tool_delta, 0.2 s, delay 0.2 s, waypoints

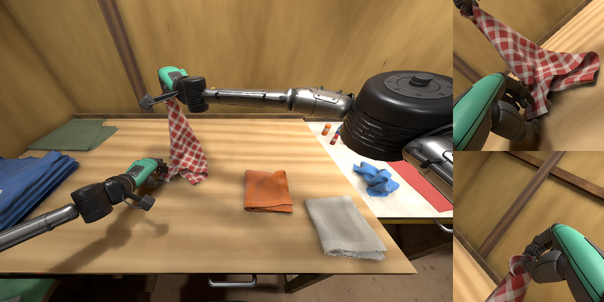R -197 189 505, -40 69 60, -39 -72 58, 0, tips 15 48 121, 20 59 126, 4 55 125, -13 51 122, -28 52 109. L -227 418 337, 9 90 42, -18 43 -88, 27, tips 15 -26 124, 21 -68 126, 4 -69 125, -13 -68 122, -28 -71 109. Base. Head 0 32. Camera 1262, 0 66 75, 100 0 0

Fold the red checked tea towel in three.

R500500500499500500500t505524487i500479491m500491495r500500500l500501500 L499498504501500500485t502484495i500508498m500504498r500504500l500504500 B500499500 E500500
